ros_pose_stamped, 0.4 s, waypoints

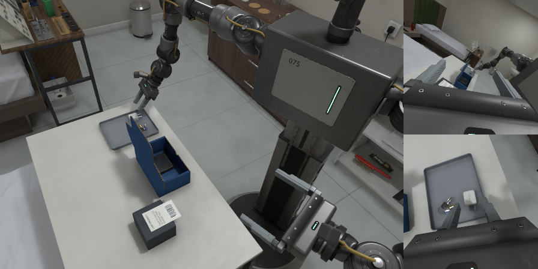R 247 -697 81, 58 -21 -79, -34 -94 0, 50. L 527 113 507, 0 -100 -7, -97 -2 26, 110. Base. Camera 861 216 1014, -53 -44 -72, -67 74 5
right_pose: {position: {x: 0.2471, y: -0.6972, z: 0.0806}, orientation: {x: 0.932, y: -0.162, z: 0.318, w: 0.055}}
right_gripper: {position: 0.0496}
left_pose: {position: {x: 0.5273, y: 0.1126, z: 0.5065}, orientation: {x: 0.580, y: -0.446, z: 0.416, w: 0.540}}
left_gripper: {position: 0.1100}
base: {forward: 0.0000, left: 0.0000, turn_left: 0.000}

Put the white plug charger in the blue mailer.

right_pose: {position: {x: 0.2637, y: -0.7001, z: 0.0537}, orientation: {x: 0.938, y: -0.119, z: 0.324, w: 0.041}}
right_gripper: {position: 0.0599}
left_pose: {position: {x: 0.5275, y: 0.1128, z: 0.5065}, orientation: {x: 0.580, y: -0.446, z: 0.416, w: 0.541}}
